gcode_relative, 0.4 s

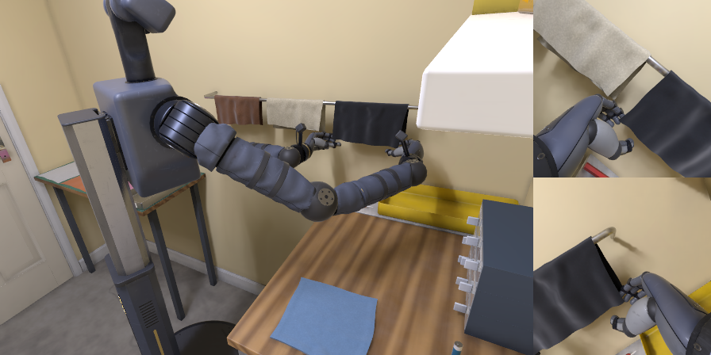R 736 -295 355, 29 92 -27, 95 -24 22, 35, tips 15 22 124, 21 72 125, 4 72 125, -12 72 122, -28 75 109. L 653 -102 356, 89 -42 -17, -44 -89 -14, 35, tips 15 -22 124, 21 -71 125, 4 -72 125, -12 -73 122, -28 -75 109. Base. Camera -168 -876 768, 49 75 -44, 81 -58 -8

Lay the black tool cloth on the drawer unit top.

T1 G91 G1 X-11.8 Y3.4 Z9.9 A0.0 B0.0 C0.0 S34.2
T2 G91 G1 X-8.0 Y-8.7 Z11.4 A5.0 B2.4 C0.2 S35.3
